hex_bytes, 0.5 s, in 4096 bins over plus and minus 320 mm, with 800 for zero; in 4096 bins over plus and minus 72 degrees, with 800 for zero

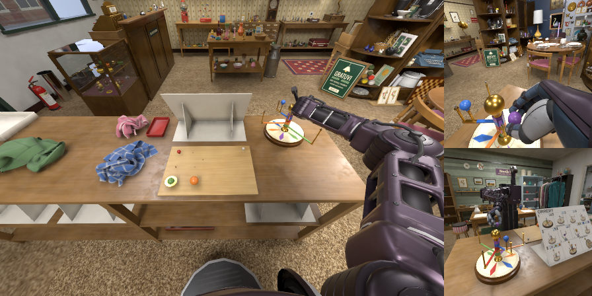R 344 393 593, -15 71 69, 98 0 21, 14, tips 12 24 104, 20 50 106, 5 52 105, -8 36 47, -18 35 43. Base. Head -10 47. Camera 590, 0 73 68, 100 0 0

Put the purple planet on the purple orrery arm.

83D805846800800800FF7800800800800800800800800800800800800800800800800800800800800
